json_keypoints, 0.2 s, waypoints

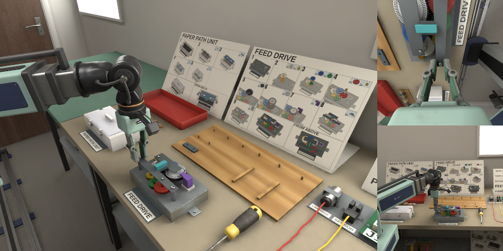R 461 -294 90, 0 0 -100, -100 -3 0, 16. Base. Camera 203 -847 512, 54 68 -50, 77 -63 -4
{"arm": {"points": [461.1, -294.4, 209.8, 478.7, -293.6, 89.7, 442.7, -294.5, 89.8]}, "base": [0.0, 0.0, 0.000]}

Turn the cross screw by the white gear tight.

{"arm": {"points": [460.2, -294.1, 209.7, 469.0, -288.2, 89.8, 452.5, -299.6, 89.7]}, "base": [0.0, 0.1, 0.000]}
